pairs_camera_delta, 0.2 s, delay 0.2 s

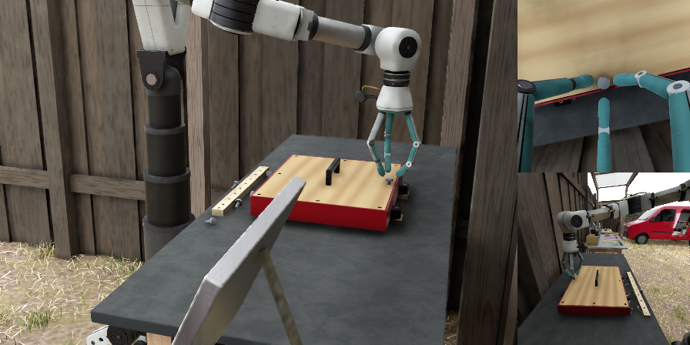R 310 -5 1463, 0 95 30, 89 -14 44, 29, tips 0 -21 199, 18 10 199, -18 11 200. Base. Camera 521, 0 -96 -30

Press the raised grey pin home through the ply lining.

position x=+2 y=+2 z=+0 grip=-29 thumb thumb_x=+0 thumb_y=+13 thumb_z=-2 index index_x=-14 index_y=-7 index_z=-3 middle middle_x=+16 middle_y=-10 middle_z=-4 | base forward=+0 left=+0 turn_left=+0.0
